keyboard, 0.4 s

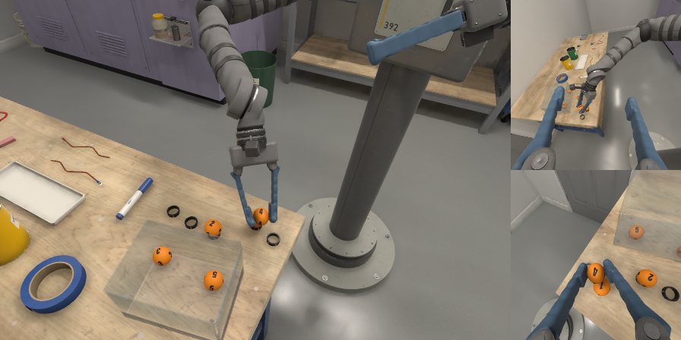R 17 553 396, 13 77 -62, -98 0 -21, 31. L 207 226 503, -84 51 18, 38 33 86, 124. Camera 1425, 0 72 70, 100 -1 0

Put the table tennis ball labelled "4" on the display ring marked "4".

R> d19 f17 s13 x5
